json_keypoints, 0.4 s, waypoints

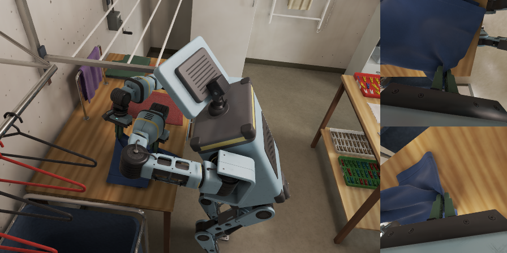R 572 -47 944, 7 24 -97, 95 -32 -1, 6. L 388 17 942, 10 23 -97, -95 30 -2, 7. Base. Camera 167 936 1994, 5 -73 -69, -99 -12 6
{"right": {"points": [563.2, -75.0, 1060.6, 559.6, -42.5, 944.4, 584.4, -50.9, 944.3]}, "left": {"points": [376.8, -10.7, 1058.3, 375.4, 21.1, 941.8, 401.2, 12.8, 942.4]}, "base": [0.0, 0.0, 0.000]}

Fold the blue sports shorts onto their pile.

{"right": {"points": [558.1, -87.6, 1072.3, 568.3, -42.1, 961.0, 590.4, -54.0, 961.0]}, "left": {"points": [387.3, 7.1, 1071.4, 400.1, 50.6, 959.9, 417.8, 41.4, 960.1]}, "base": [-0.1, 0.0, 0.000]}
